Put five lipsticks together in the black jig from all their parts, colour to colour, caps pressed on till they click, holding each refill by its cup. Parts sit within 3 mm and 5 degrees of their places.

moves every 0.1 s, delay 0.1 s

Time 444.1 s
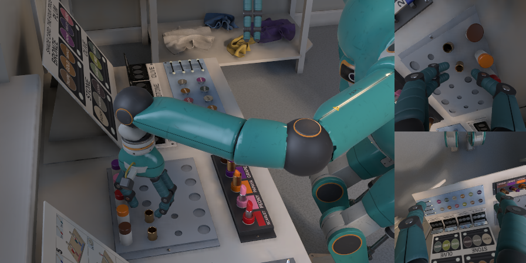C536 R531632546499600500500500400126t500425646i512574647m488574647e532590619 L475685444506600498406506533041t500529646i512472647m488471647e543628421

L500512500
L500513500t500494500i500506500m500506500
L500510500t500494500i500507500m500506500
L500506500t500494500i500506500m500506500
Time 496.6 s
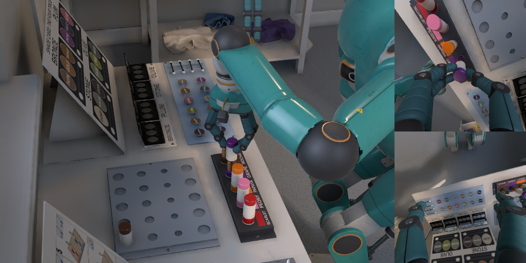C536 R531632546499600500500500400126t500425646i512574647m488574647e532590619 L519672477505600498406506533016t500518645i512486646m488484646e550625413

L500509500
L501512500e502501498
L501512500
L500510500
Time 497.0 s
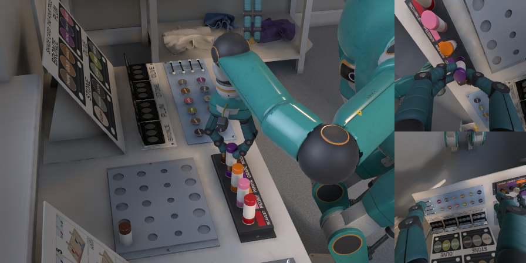C536 R531632546499600500500500400126t500425646i512574647m488574647e532590619 L519675477505600498406505533016t500518645i512486646m488484646e551626413

L500506500
hold
L500500500
hold
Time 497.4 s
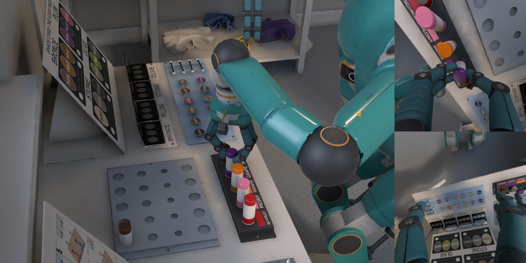C536 R531632546499600500500500400126t500425646i512574647m488574647e532590619 L519679477505600498406505533016t500518645i512486646m488484646e551627413

Lt500491497i500507498m500507498
L500501500t500482493i500514495m500514495
L500503500t500473486i500522490m500521490
L500505500t500479490i500517493m500517493
L500507500t500482492i500515494m500515494
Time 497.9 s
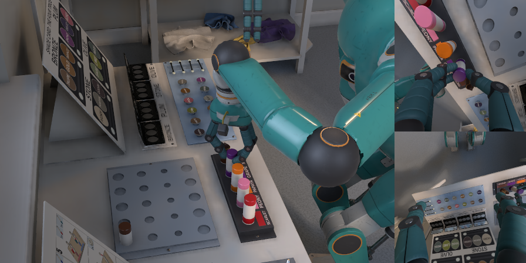C536 R531632546499600500500500400126t500425646i512574647m488574647e532590619 L519679477505600498406505533013t500516644i512487646m488485646e551627412

L500509500t500480490i500517493m500517493
L500510500t500477489i500519492m500519492
Lt500474487i500521491m500521491
Li500522490
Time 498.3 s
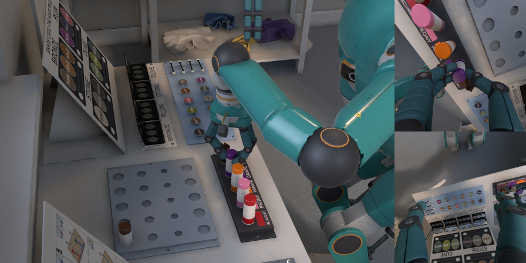C536 R531632546499600500500500400126t500425646i512574647m488574647e532590619 L519680477505600498406505533012t500516644i512487646m488485646e551627413

L501503499
L501498499
L500496500
L500495500t500477488i500520491m500519492
Lt500482492i500515493m500514494
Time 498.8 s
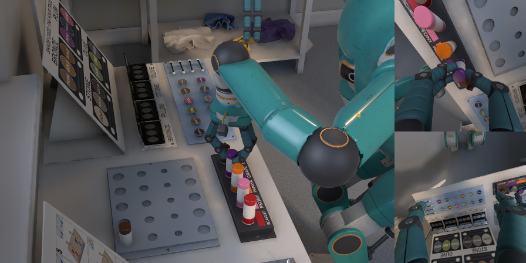C536 R531632546499600500500500400126t500425646i512574647m488574647e532590619 L519680477505600498406505533013t500516644i512487646m488485646e551627412

hold
hold
L500503500t500491496i500508497m500508497
L500505500t500500499i500501500m500501500
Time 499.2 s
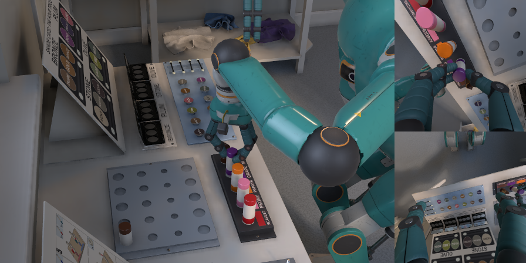C536 R531632546499600500500500400126t500425646i512574647m488574647e532590619 L519679477505600498406505533013t500516644i512487646m488485646e551627412

L500504500t500501500i500499500m500499500
Lt500502500i500497500m500497500
Lt500503500i500496500m500496500
Lt500508500i500489500m500492500
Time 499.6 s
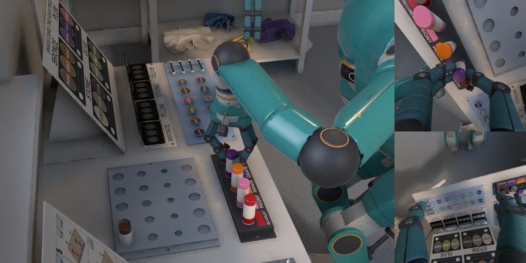C536 R531632546499600500500500400126t500425646i512574647m488574647e532590619 L519680477505600498406505533019t500519644i512484646m488482646e551627412

Lt500514501i500483500m500485500
L500499501t500511501i500487500m500488500
L500495501
L500490500
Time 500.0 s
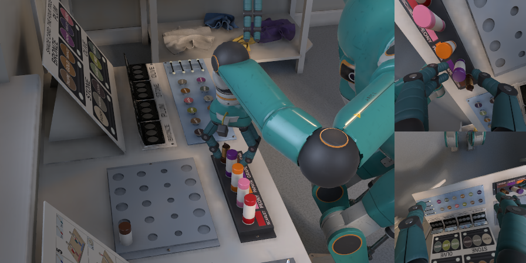C536 R531632546499600500500500400126t500425646i512574647m488574647e532590619 L519680477505600498406505533045t500531645i512469647m488469646e551627413

L499483498
L495478495
L484484486
L472493475
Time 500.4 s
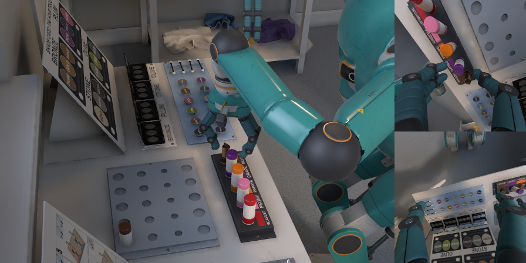C536 R531632546499600500500500400126t500425646i512574647m488574647e532590619 L517672476505600498406505533047t500532645i512468647m488468646e551624412

L465499468
L462501465
L460502464
L460503463
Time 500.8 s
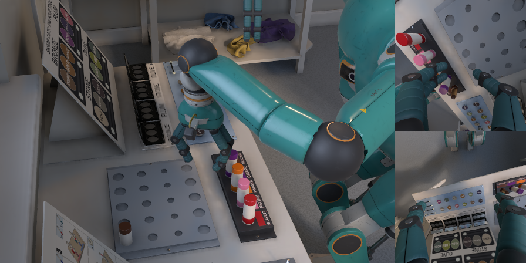C536 R531632546499600500500500400126t500425646i512574647m488574647e532590619 L501671462506600499406506533047t500532645i512468647m488468646e552623412

L460504463
L460505464
L460506464
L461506465
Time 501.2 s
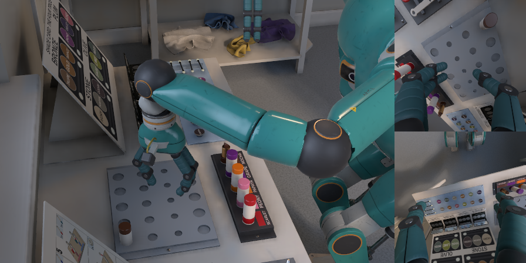C536 R531632546499600500500500400126t500425646i512574647m488574647e532590619 L483673446506600499406506533047t500532645i512468647m488468646e548625415

L463508468
L467509472
L476509479
L485508487
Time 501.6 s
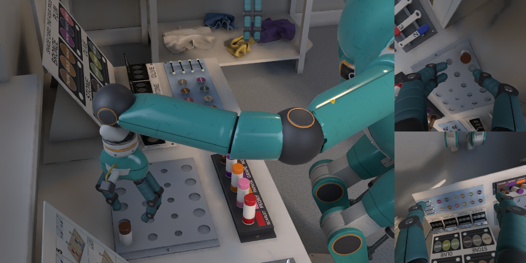C536 R531632546499600500500500400126t500425646i512574647m488574647e532590619 L469676434506600499406506533047t500532645i512468647m488468646e539626424

L492507494
L497504498
hold
hold
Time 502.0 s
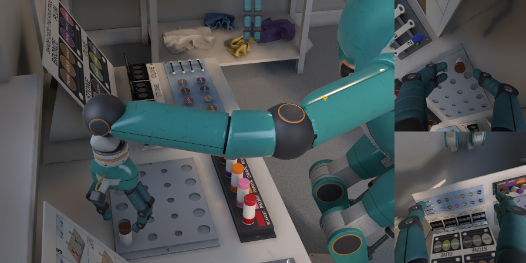C536 R531632546499600500500500400126t500425646i512574647m488574647e532590619 L465679430505600498406506533047t500532645i512468647m488468646e536626428

hold
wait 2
L500508501t500495500i500505500m500504500
L500516501
L500516500t500495500i500505500m500504500
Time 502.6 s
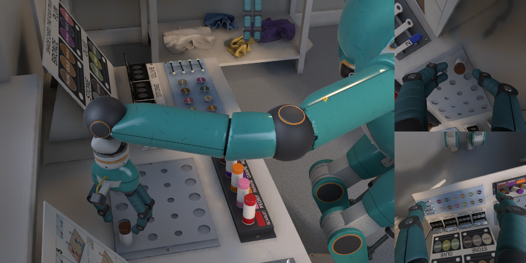C536 R531632546499600500500500400126t500425646i512574647m488574647e532590619 L465682430505600498406505533043t500530645i512470647m488470646e537627428

L500512500t500495500i500505500m500504500
L500507500t500495500i500505500m500504500
L500503500t500495500i500505500m500504500
Lt500495500i500505500m500504500
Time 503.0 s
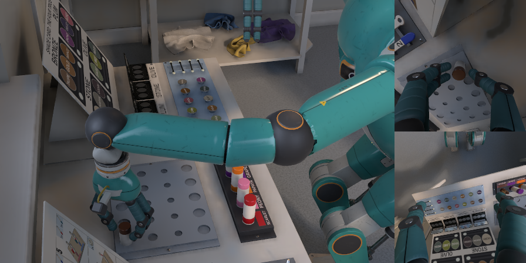C536 R531632546499600500500500400126t500425646i512574647m488574647e532590619 L465686430505600498406506533032t500524645i512476647m488474646e537629428

Lt500495500i500505500m500504500
Lt500495500i500505500m500504500
Lt500495500i500505500m500504500
Lt500495500i500505500m500504500
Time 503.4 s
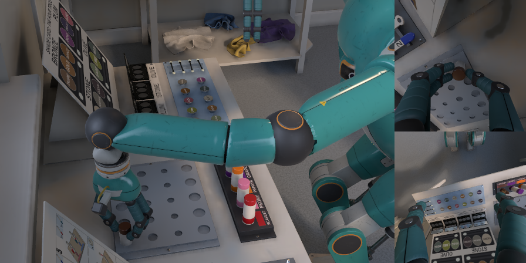C536 R531632546499600500500500400126t500425646i512574647m488574647e532590619 L465686430505600498406505533021t500518645i512482647m488479646e537629428

Lt500501500i500501500m500504500
Lt500501500m500504501
Li500500499m500504500
Lm500502500
